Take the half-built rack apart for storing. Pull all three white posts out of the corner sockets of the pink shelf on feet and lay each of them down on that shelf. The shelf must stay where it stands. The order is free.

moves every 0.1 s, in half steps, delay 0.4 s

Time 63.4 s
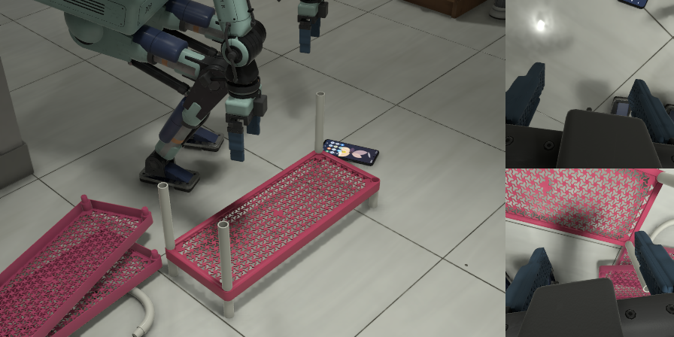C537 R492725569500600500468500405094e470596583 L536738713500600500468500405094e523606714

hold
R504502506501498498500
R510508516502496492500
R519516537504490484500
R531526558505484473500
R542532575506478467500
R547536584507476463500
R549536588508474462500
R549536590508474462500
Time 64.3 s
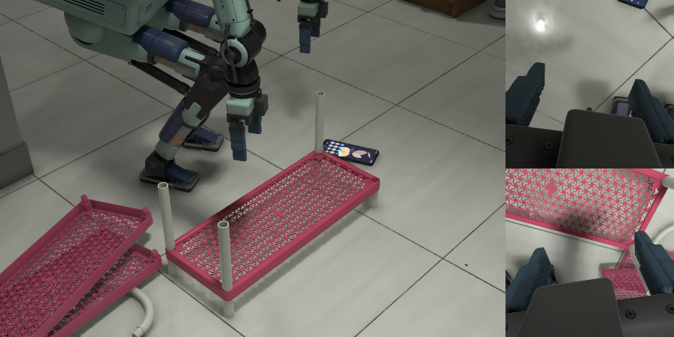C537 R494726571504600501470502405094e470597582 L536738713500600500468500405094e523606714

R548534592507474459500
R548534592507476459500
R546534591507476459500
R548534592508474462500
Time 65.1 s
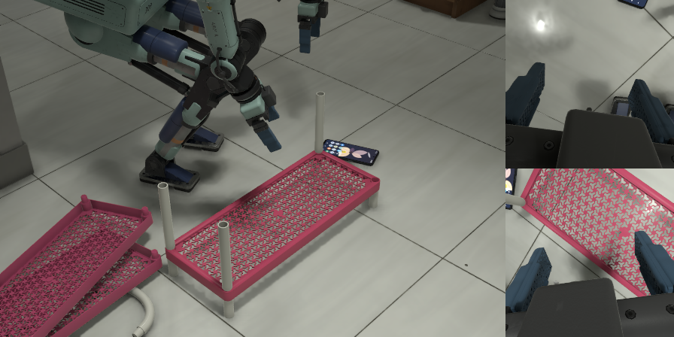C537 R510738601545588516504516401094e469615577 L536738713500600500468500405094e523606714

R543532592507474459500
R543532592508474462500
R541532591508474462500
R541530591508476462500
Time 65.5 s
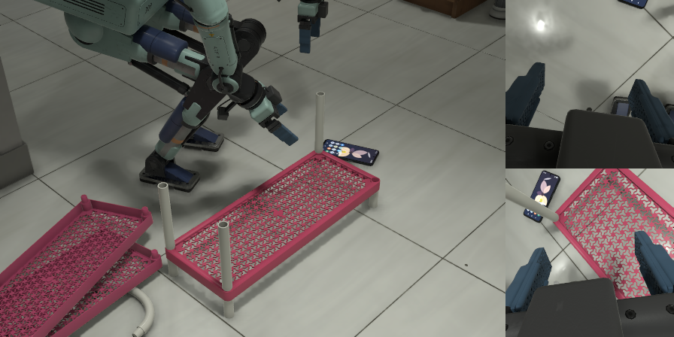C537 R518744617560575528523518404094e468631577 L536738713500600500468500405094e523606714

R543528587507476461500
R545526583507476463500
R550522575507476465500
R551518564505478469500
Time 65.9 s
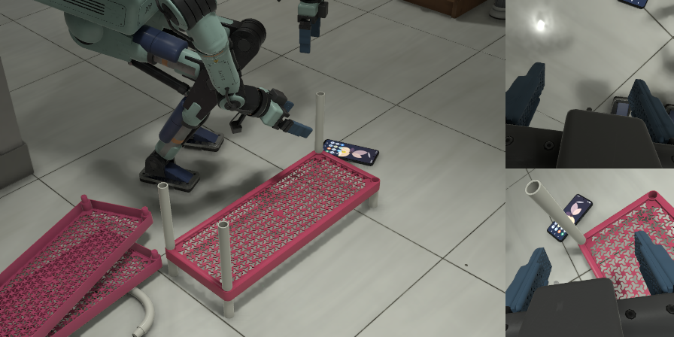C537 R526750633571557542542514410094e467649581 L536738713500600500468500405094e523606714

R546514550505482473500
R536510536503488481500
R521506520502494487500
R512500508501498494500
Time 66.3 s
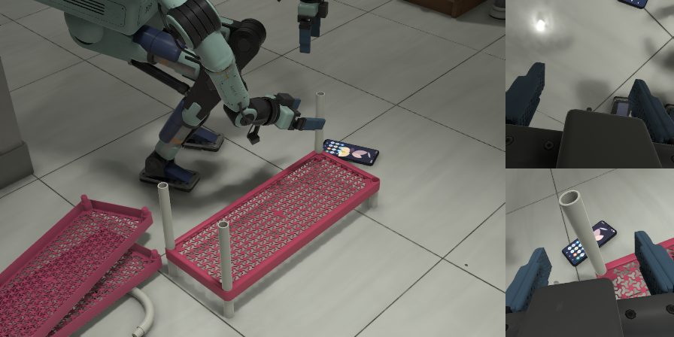C537 R534755648575538555557507418094e468664594 L536738713500600500468500405094e523606714

hold
hold
hold
R502502496
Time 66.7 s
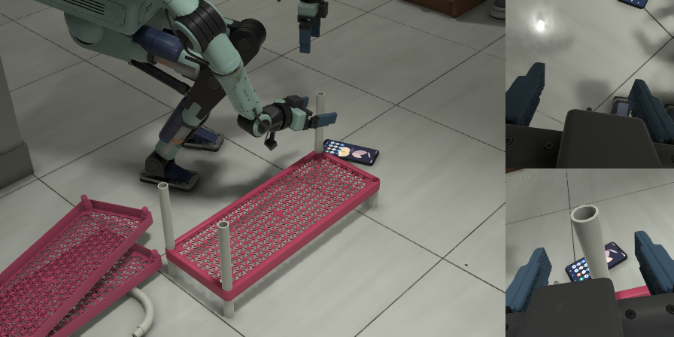C537 R541757655574527562564501424094e470673606 L536738713500600500468500405094e523606714

R501504494
R501504494
hold
hold
hold
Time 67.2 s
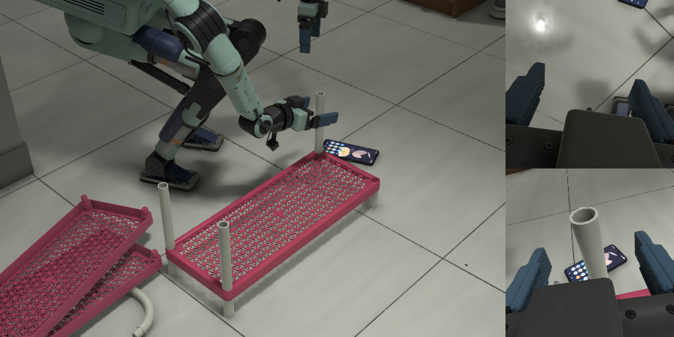C537 R541757655574526562565500424094e470673607 L536738713500600500468500405094e523606714

R500500500502500501460
R500500500502500501460
R500500500500500500460
R500500500500500500460
R500500500500500500463
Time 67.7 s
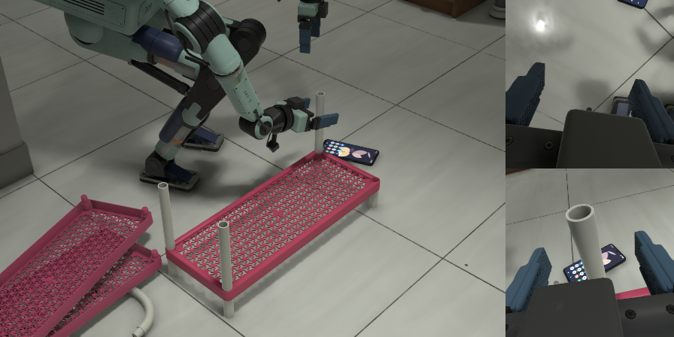C537 R541757654574526562565500424094e469674607 L536738713500600500468500405094e523606714

hold
R500498500
R500490500
R500480500
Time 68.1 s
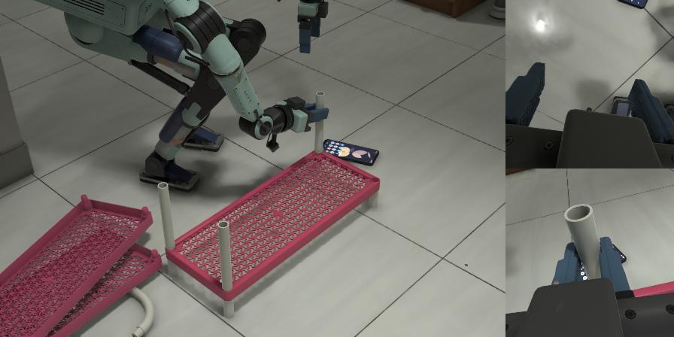C537 R541757654574526562565500424021e469674607 L536738713500600500468500405094e523606714

R500464500
R500452500
R500452500
R500462500
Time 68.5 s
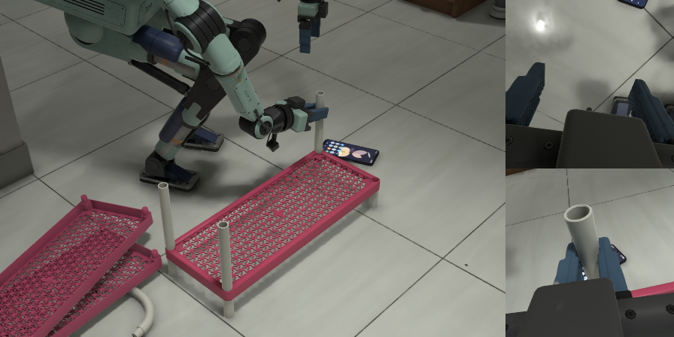C537 R541756654574525563565501424021e470673607 L536738713500600500468500405094e523606714

R500480500
hold
hold
hold
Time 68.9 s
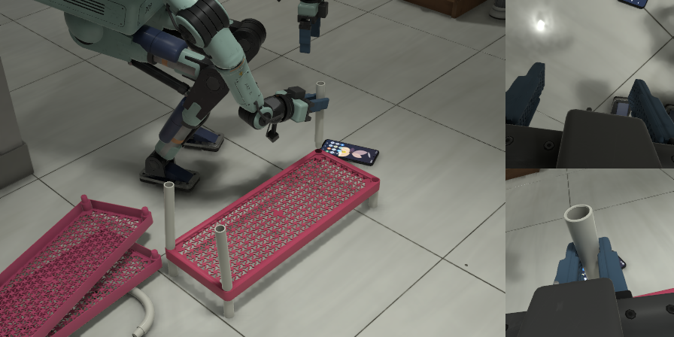C537 R541749654574526562564501423021e472666600 L536738713500600500468500405094e523606714

hold
R494500490496500503500
R487502478491500509500
R474504458483500516500
R465506442475498523500
R454506427469498529500
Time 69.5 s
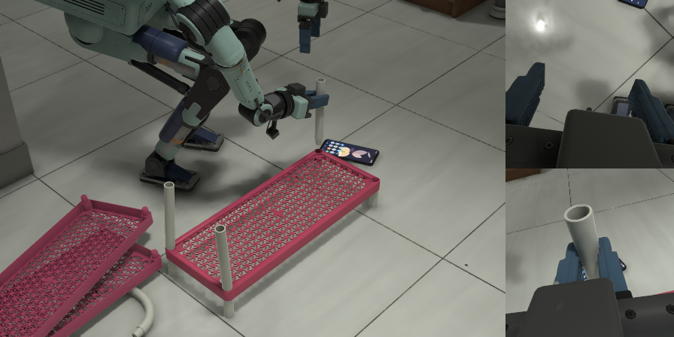C537 R541747654574525563565501424021e472664599 L536738713500600500468500405094e523606714

R450506421467498530500
R449506420466498532500
R450506418466498532500
R448506417466498532500
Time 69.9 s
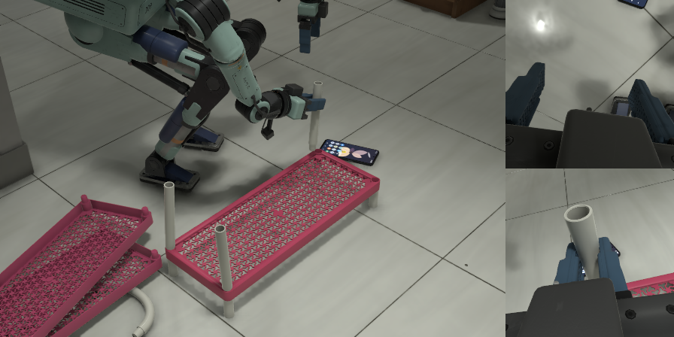C537 R538748649571536560565499424021e472658593 L536738713500600500468500405094e523606714

R448506417466500532500
R445510418466500532500
R447514419468500533500
R444528420469498534500
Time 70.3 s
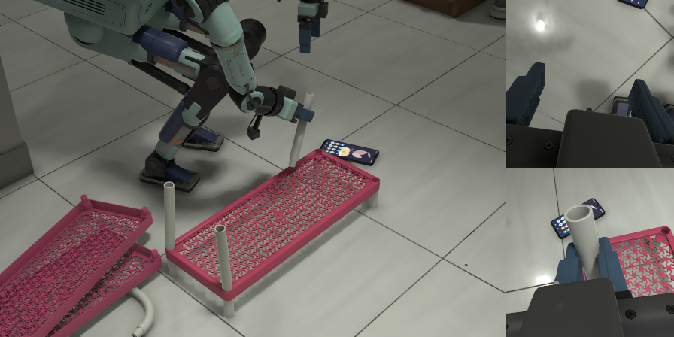C537 R529749634562560551566496425021e473643585 L536738713500600500468500405094e523606714

R442540421469500534500
R439548422469500534500
R438552424468500536500
R437554425468500536500
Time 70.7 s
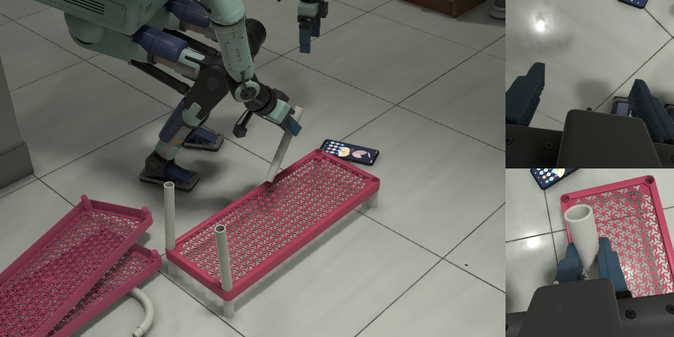C537 R519750620548580536567494426021e476631584 L536738713500600500468500405094e523606714

R437554425468500536500
R437554425468500536500
R438552424469500534500
R441554427469498534500
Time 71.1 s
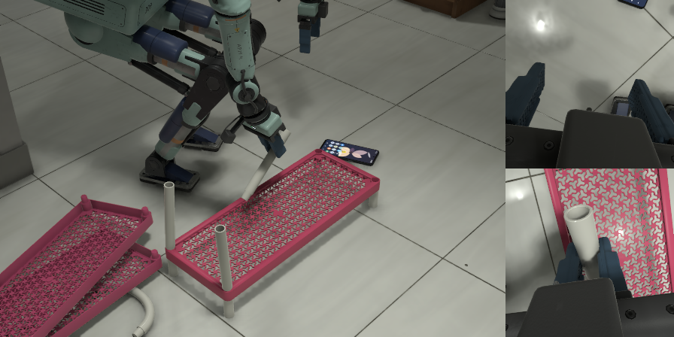C537 R509758606530593521568494427021e480629588 L536738713500600500468500405094e523606714

R446554434473498531500
R459558452477500528500
R472562468482500522500
R484564483486500518500
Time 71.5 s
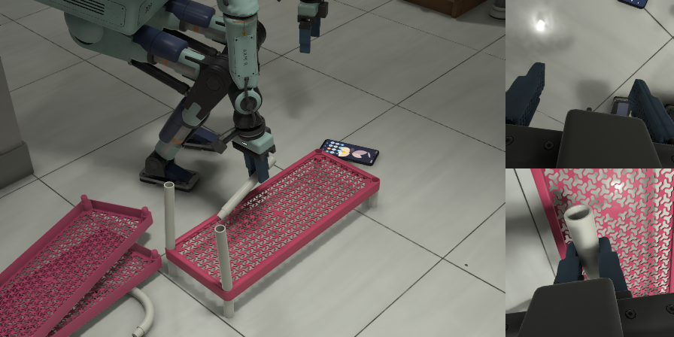C537 R498767593509600503570496428021e484634596 L536738713500600500468500405094e523606714

R491562491490500515500
R496550498494500512500
R497536501
hold
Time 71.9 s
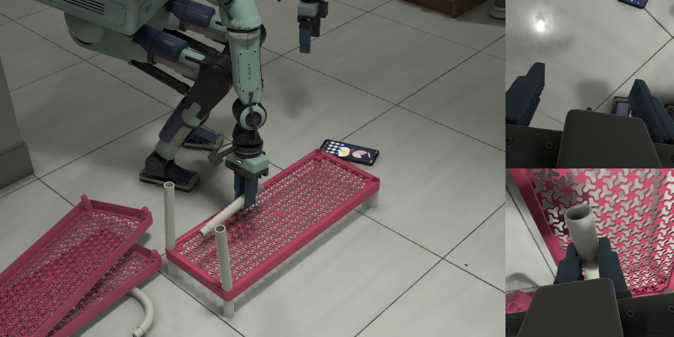C537 R490777584491599488571498429021e484646601 L536738713500600500468500405094e523606714

hold
hold
hold
R500500500499500502537
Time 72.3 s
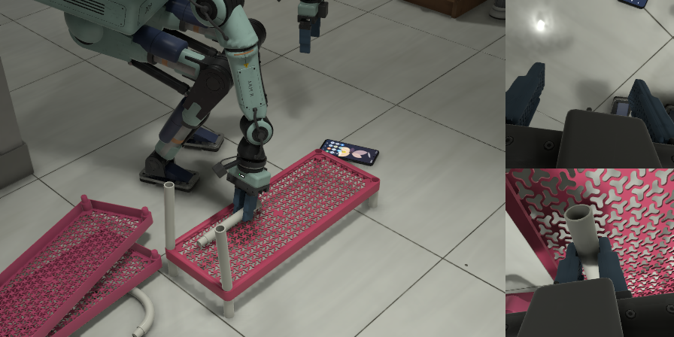C537 R488787583483597484571500429021e479658603 L536738713500600500468500405094e523606714

hold
hold
hold
R500496500498500499500
R500486500497500501500
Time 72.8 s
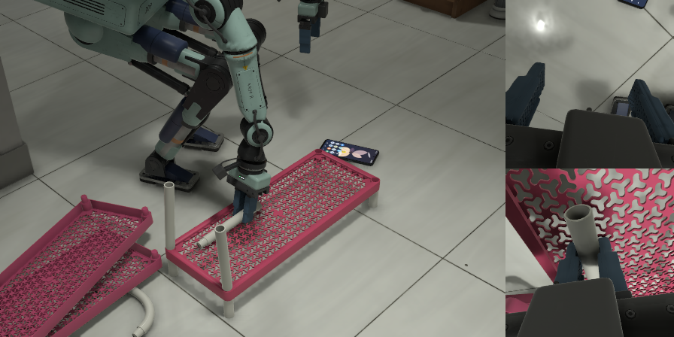C537 R488787583483597483571500429025e479659603 L536738713500600500468500405094e523606714

R499470497495500506500
R494450495489502512500
R483440489486504520500
R469438482480504526500
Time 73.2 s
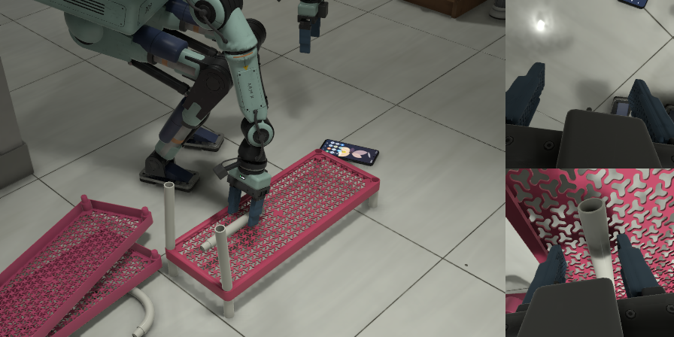C537 R488787583483597483571500429058e479659604 L536738713500600500468500405094e523606714

R455442473477506528500
R444448469475506532500
R439450466474506534500
R435452465473506536500
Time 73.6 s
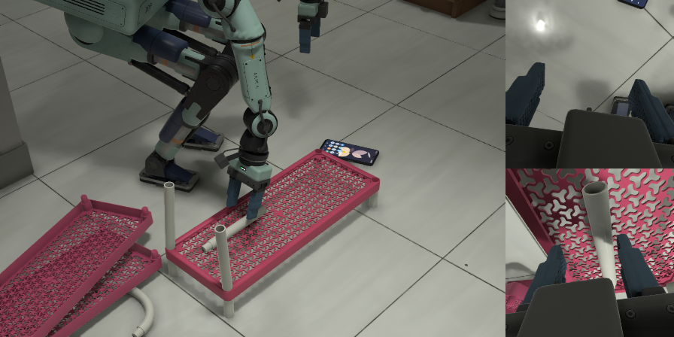C537 R487780582477595478570501429058e484652607 L536738713500600500468500405094e523606714

R435452465470506536500
R436450463470506536500
R435452465471506535500
R435452465473506536500
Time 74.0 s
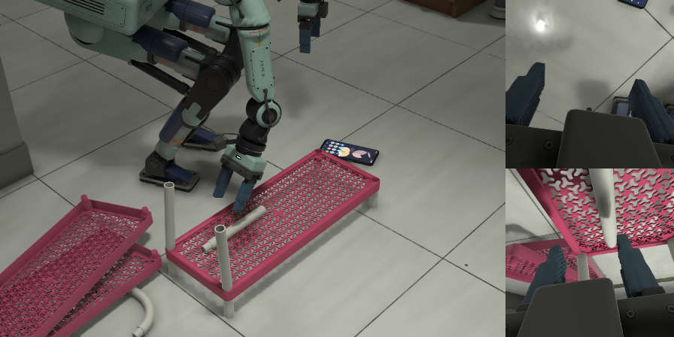C537 R479771577459585466567503426058e487649611 L536738713500600500468500405094e523606714

R435458465474506534500
R436470463474506534500
R438484459475506532500
R438500459477506528500
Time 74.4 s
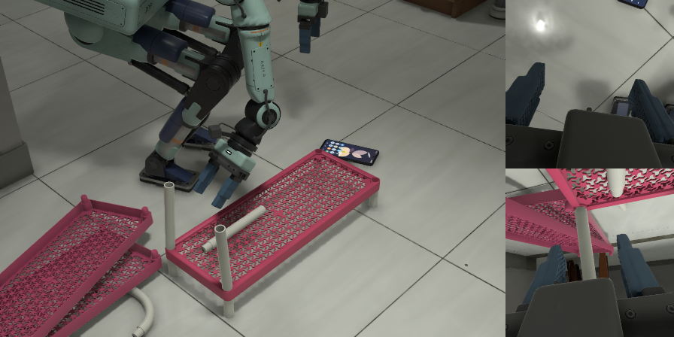C537 R467762571441567455564504423058e488651614 L536738713500600500468500405094e523606714

R446506466481504524500
R459508475486502518500
R476506486492502512500
hold
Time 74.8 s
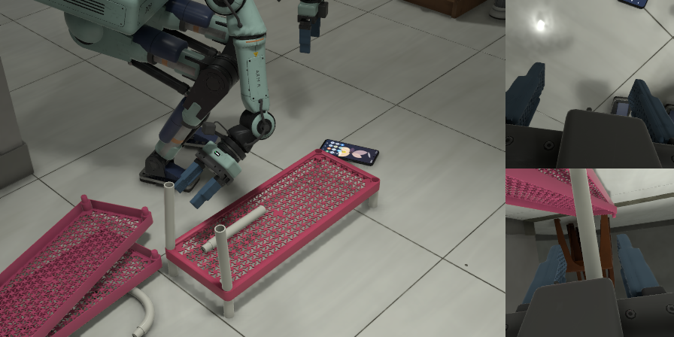C537 R456756564428546448560504420058e484658615 L536738713500600500468500405094e523606714

hold
R500500500
hold
hold
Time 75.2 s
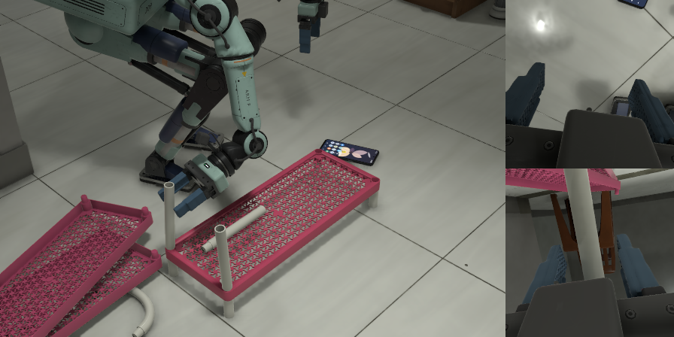C537 R448757559422532446558504418058e476669613 L536738713500600500468500405094e523606714

R500500500498500499460
R500500500500500500460
R500500500500500500460
R500500500500500500479
hold
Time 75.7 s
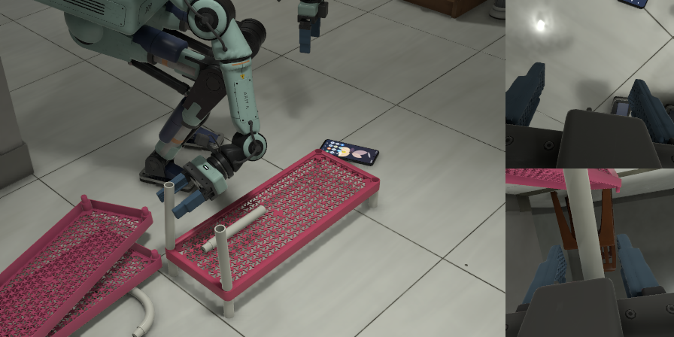C537 R448757559422531446557504418058e476670613 L536738713500600500468500405094e523606714

hold
R500496500
R501486498
R503472499
R504456500
R504450502
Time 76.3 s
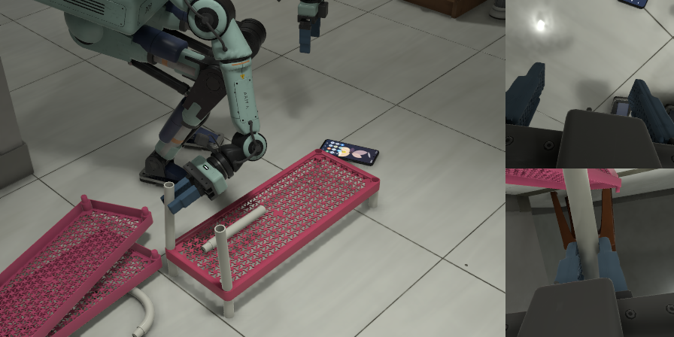C537 R448757559422531446557503418021e476670613 L536738713500600500468500405094e523606714

R504456502
R502472501
R500486500
hold
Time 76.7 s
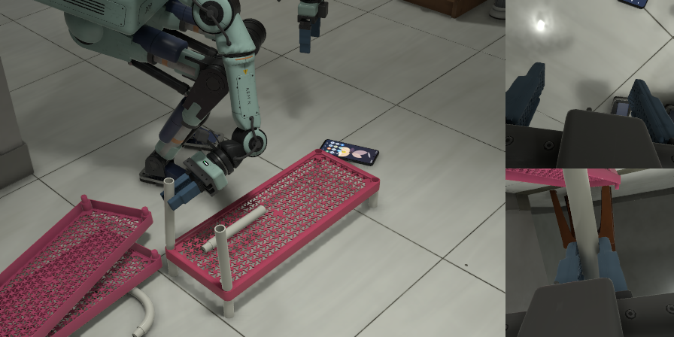C537 R448753559422531446557503418021e479665613 L536738713500600500468500405094e523606714

hold
hold
R509500505505500496500
R520502513509498491500
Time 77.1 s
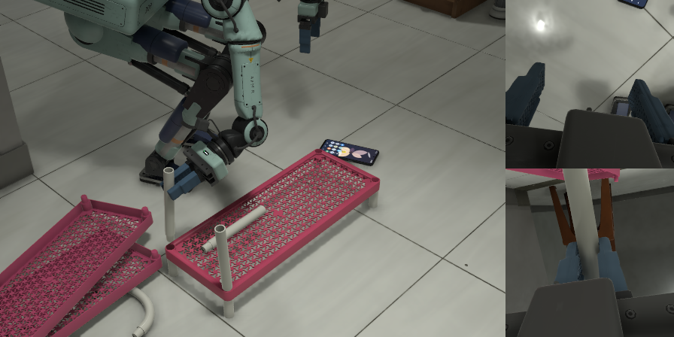C537 R448747559422531446557503418021e484659614 L536738713500600500468500405094e523606714

R540502527516498481500
R557504538523498473500
R569504546526498466500
R573504551530498464500
R576504554530496464500
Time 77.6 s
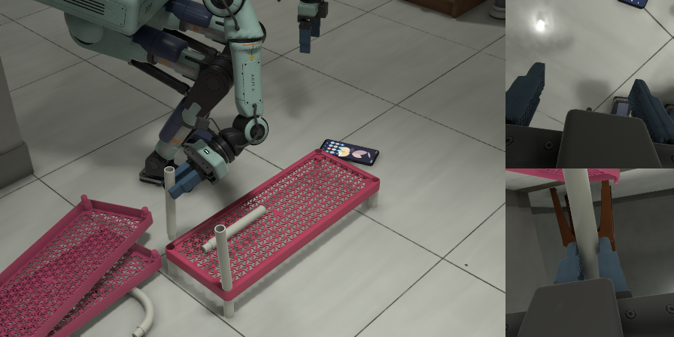C537 R450747560423534447558504418021e485657614 L536738713500600500468500405094e523606714

R578504553530496464500
R578502553530498464500
R578502553530498464500
R578506553530498464500
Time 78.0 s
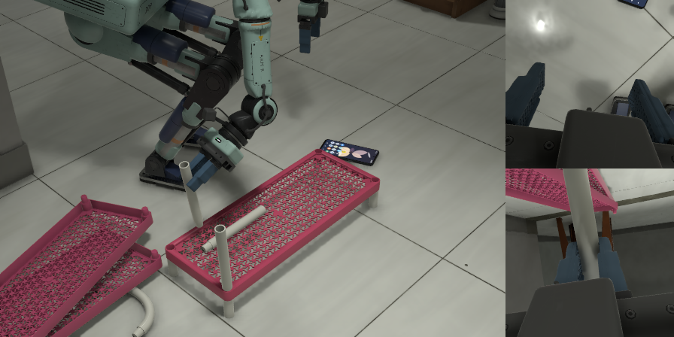C537 R460748567431554452560505420021e490644615 L536738713500600500468500405094e523606714

R577512555530496464500
R577526557532496463500
R573538560532496463500
R573550560531498462500
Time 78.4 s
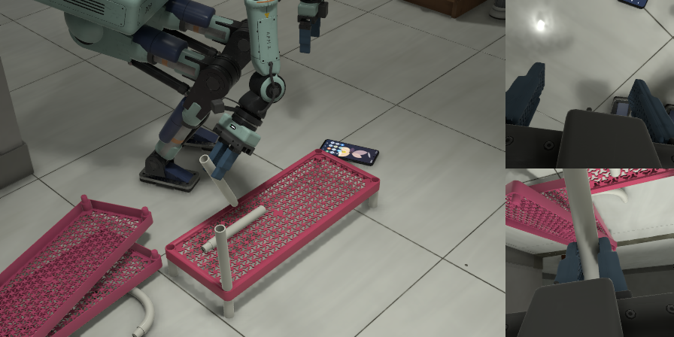C537 R474749576447576462562505422021e493632613 L536738713500600500468500405094e523606714

R573554560530498464500
R574556562530498464500
R574556562530496464500
R573556564531496462500
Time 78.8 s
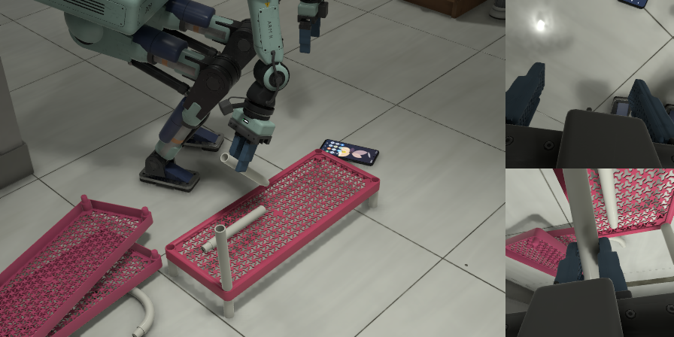C537 R487752586466591477566506425021e492626609 L536738713500600500468500405094e523606714

R572554561531496462500
R568554560530496464500
R564554555529498465500
R550558543524498470500
